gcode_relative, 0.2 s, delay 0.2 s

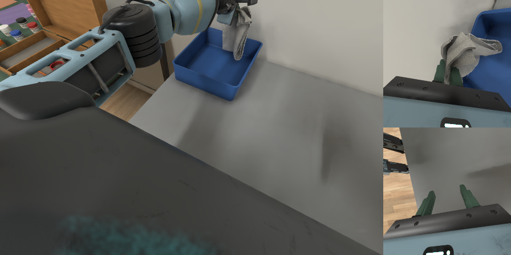R 369 -351 162, 0 42 -91, 100 1 1, 60. L 876 213 218, 87 -6 -49, -49 1 -87, 12. Base. Head 29 60. Camera 168 32 503, 44 24 -87, 48 -88 0

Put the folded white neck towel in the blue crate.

T2 G91 G1 X-14.7 Y2.7 Z-7.7 A0.1 B1.9 C0.0 S6.2
